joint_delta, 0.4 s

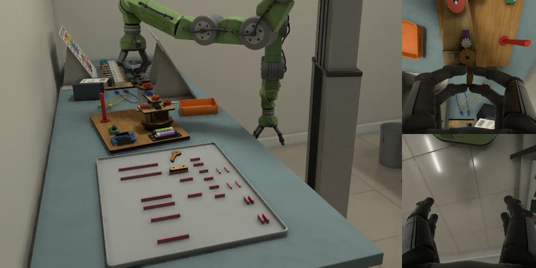R joints 92 2 -12 71 160 72 60, 71 -458 518, 0 0 -100, 99 13 0, 126, tips 18 -74 147, 18 74 147, -18 74 147, -18 -74 147. L joints -22 30 49 33 122 142 -9, 608 -4 979, 5 2 -100, 90 42 6, 7, tips 19 12 130, 18 -11 130, -18 -10 130, -18 8 130. Torso joints 704. Base. Camera 246 1480 1314, 8 -93 -36, -100 -7 -3

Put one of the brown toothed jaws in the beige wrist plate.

Rt500500500i500500500m500500500r500500500 L501498493505505493505493t500498499i500504498m500503499r500496498 B500500500
